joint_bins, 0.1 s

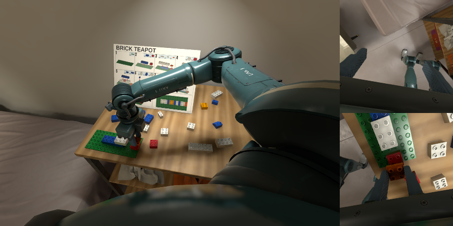R joints 78 40 -97 106 -102 79 33, 422 -149 69, -1 0 -100, 57 -82 0, 31. L joints 119 64 -107 96 103 -98 31, 452 363 297, 0 0 -100, 0 -100 0, 110. Torso joints 396. Base. Head -39 46. Camera 92 -50 545, 54 -44 -72, -63 -78 0

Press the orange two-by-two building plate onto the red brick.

126 127 127 125 126 125 123 0 128 128 128 128 128 128 128 255 128 128 128 128 128 128
